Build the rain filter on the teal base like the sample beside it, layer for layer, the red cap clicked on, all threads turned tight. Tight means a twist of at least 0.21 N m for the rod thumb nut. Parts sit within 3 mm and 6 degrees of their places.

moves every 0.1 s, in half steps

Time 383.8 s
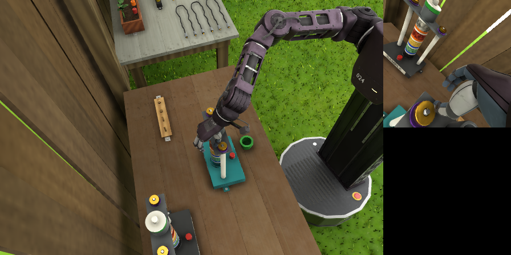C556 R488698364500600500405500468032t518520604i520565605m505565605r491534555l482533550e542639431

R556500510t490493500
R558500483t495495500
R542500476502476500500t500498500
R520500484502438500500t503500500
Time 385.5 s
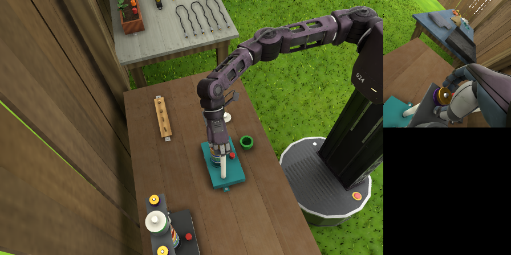C556 R499698363500600500515500401038t512514604i520565605m505565605r491534555l482533550e540656431

hold
Rt500504500i500496500m500495500
Rt500503500i500496500m500495500
Rt500503500i500496500m500495500
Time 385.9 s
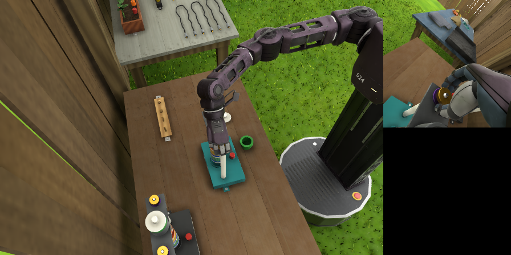C556 R499698363500600500515500401029t512518604i520560605m505559605r491534555l482533550e540656431

Rt500503500i500496500m500500499
Rt500503500i500496500m500501499
Rt501500500i500501500m500498499
Rt501509498i499496499m500492498r500500499l500500499
Rt502519495i498491498m499489497r500500497l500500498
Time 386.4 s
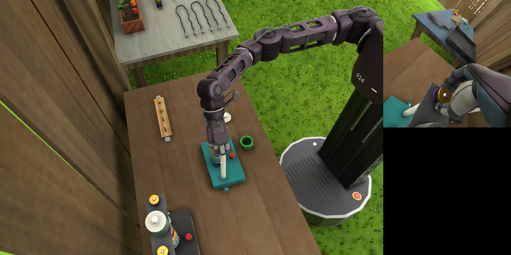C556 R498698363500600500515500401024t513521604i520558605m505558605r491534555l482533550e540656431

R504498500500502500500t502520494i498490497m499489496
R504498500500514500500i499490497m500489496l501500498
R502498500500530500500t502520494i499489497m500489497r500500498l501500498e492486530
R502498500500540500500t502520493r500500498
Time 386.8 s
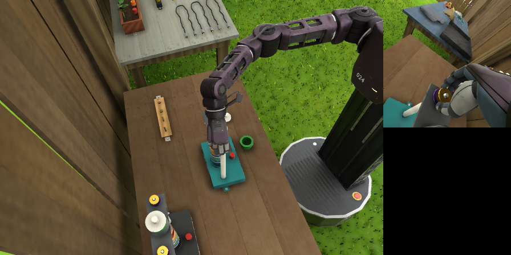C556 R499698363500600500501500400022t512522604i521557605m505557605r492534552l483533547e540655435

R504498500500542500500t503522492i498489497m499488496r500500498l500500498
R502500500500542500500t504525491i498488496m500486495r500500498l500500498
R502500500500540500500t505527490i498486496m500484494r500500498
R502500500500540500500r500500498l500500498e502466514
